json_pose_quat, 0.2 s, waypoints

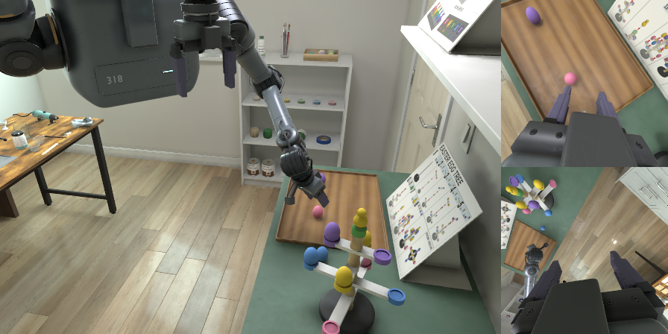R 316 55 601, 0 0 -100, 0 -100 0, 94. L 211 475 125, -6 56 -83, 99 10 0, 50. Base. Camera 990 -249 816, -75 45 -48, 52 85 -1
{"right": {"position": [0.316, 0.055, 0.601], "rotation": [0.000, -1.000, 0.000, 0.000], "gripper": 0.094}, "left": {"position": [0.211, 0.475, 0.125], "rotation": [0.219, -0.640, -0.710, -0.196], "gripper": 0.050}, "base": [0.000, 0.000, 0.000]}

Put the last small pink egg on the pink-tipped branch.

{"left": {"position": [0.174, 0.507, 0.095], "rotation": [0.238, -0.578, -0.759, -0.182]}}
